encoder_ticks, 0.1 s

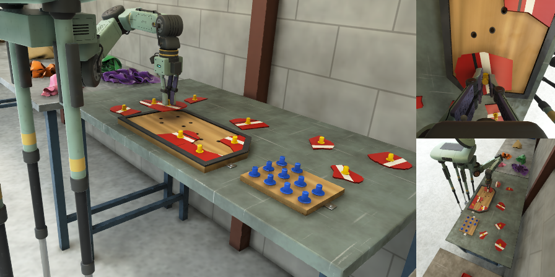R joints -36 108 67 139 -119 -91 -13, 444 -177 86, 0 1 -100, -100 6 0, 11. Torso joints 619. Base. Camera -447 -1044 446, 74 56 -37, 62 -78 6
1634,3279,2810,3633,695,1015,1898,11,619,0,0,2048

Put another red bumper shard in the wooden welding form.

1752,3281,2808,3638,687,1021,1837,0,618,0,0,2048
